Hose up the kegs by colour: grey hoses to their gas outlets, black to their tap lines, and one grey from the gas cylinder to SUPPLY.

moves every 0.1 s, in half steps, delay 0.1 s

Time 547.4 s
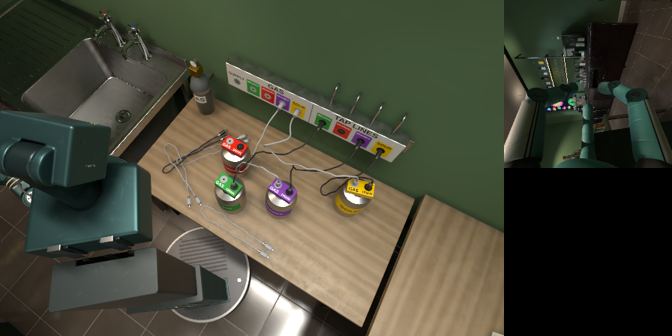C565 R262722360408516535496585448038t500473653i524514653m476514653e377748320

R502500502500502500500
hold
hold
hold
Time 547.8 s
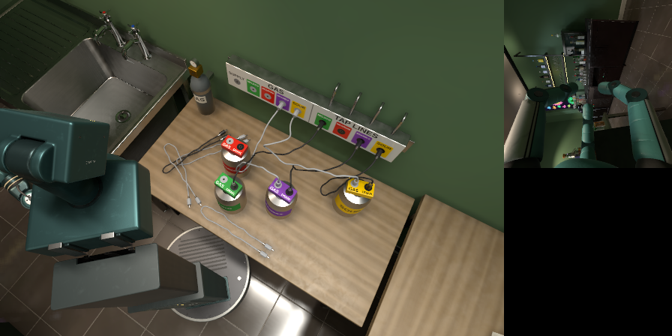C565 R262722359407516534496585448038t500473653i524514653m476514653e376748320

hold
hold
R520508510491504508500t500497500i502501500m498501500
R545518519479508519500
R574532532468512531500t500498500
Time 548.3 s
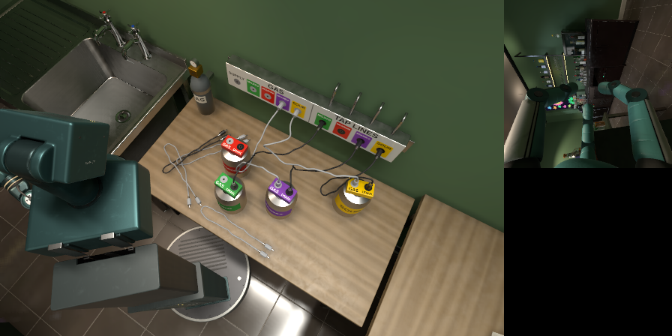C565 R264723360407515535492583445040t500472653i524514653m475514653e380749320

R592538538462516543500
R605544546457520550500
R610546547456520554500
R612548548457520558500
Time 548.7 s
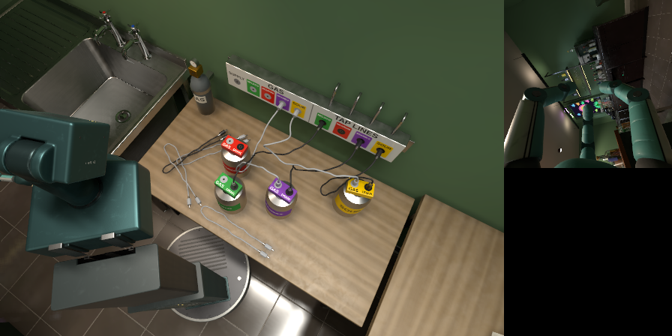C565 R283730369410498544463558427042t500470653i526515653m474515653e394754318

R610548547459522559500
R610548547460522561500
R610548547462522563500
R610550547464524565500
